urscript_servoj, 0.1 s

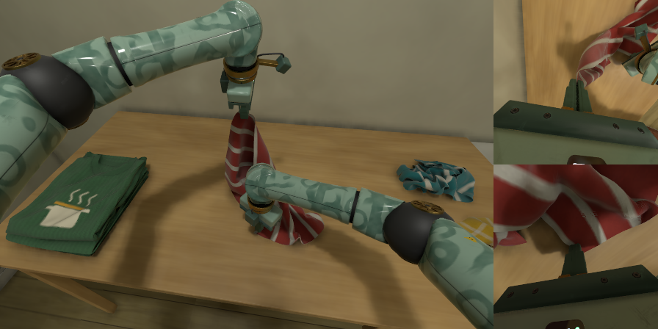R joints 67 3 -91 68 92 -94 130, 460 19 819, 0 -1 -100, -56 -83 1, 0. L joints 100 16 -85 72 110 -106 -1, 611 84 1112, 31 1 -95, -95 0 -31, 2. Torso joints 369. Base. Head 8 45. Camera 136 11 1408, 70 10 -71, 14 -99 0
servoj([1.1754, 0.0475, -1.5831, 1.1809, 1.6080, -1.6335, 2.2674]) # right
rq_move(255) # right
servoj([1.7381, 0.2848, -1.4794, 1.2490, 1.9247, -1.8467, -0.0225]) # left
rq_move(251) # left
set_torso([0.369])
set_base([0.000, 0.000, 0.0000])
set_head([0.1400, 0.7871])

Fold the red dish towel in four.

servoj([1.1818, 0.0605, -1.5770, 1.2040, 1.6181, -1.6390, 2.2742]) # right
rq_move(220) # right
servoj([1.7379, 0.2841, -1.4797, 1.2485, 1.9235, -1.8462, -0.0225]) # left
rq_move(248) # left
